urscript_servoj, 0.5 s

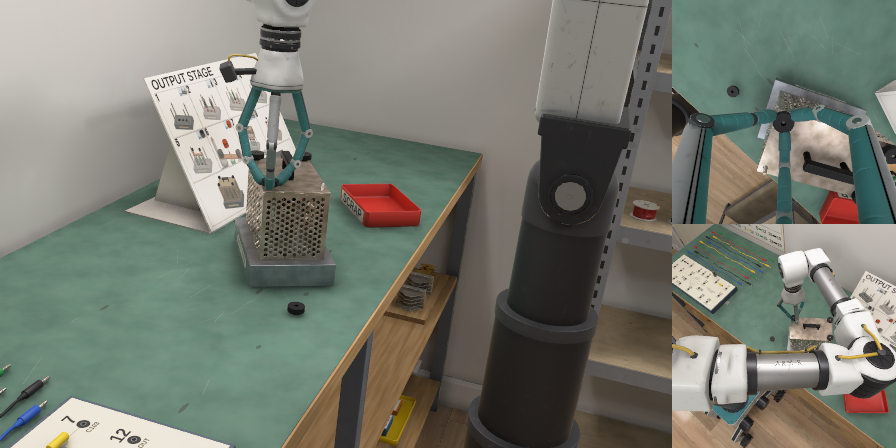R joints 69 52 -85 106 -106 83 -56, 447 -182 175, 1 0 -100, 35 -94 0, 19, tips 0 -16 198, 14 7 198, -14 9 198. Torso joints 541. Base. Camera 8 906 560, 27 -89 -36, -94 -32 9
servoj([1.2093, 0.9057, -1.4771, 1.8556, -1.8482, 1.4485, -0.9709])
rq_move(227)
set_thumb([0.000, -0.016, 0.198])
set_index([0.014, 0.007, 0.198])
set_middle([-0.014, 0.009, 0.198])
set_torso([0.541])
set_base([0.000, 0.000, 0.0000])

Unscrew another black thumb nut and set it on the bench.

servoj([1.2807, 0.9089, -1.5700, 1.8537, -1.8089, 1.4040, -2.1770])
rq_move(248)
set_thumb([0.000, 0.000, 0.192])
set_index([-0.009, -0.007, 0.187])
set_middle([0.006, -0.005, 0.189])
set_base([0.000, 0.000, -0.0002])
